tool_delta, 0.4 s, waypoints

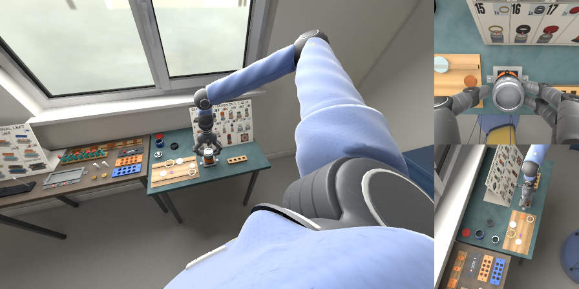R -56 677 568, 0 100 0, 98 0 20, 60, tips 0 -42 168, 15 40 169, -15 40 169. Head -35 46. Camera 764, 0 72 69, 100 0 0

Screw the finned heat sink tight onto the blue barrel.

R500501502500500476490t500505493i500496494m500497494 E501500
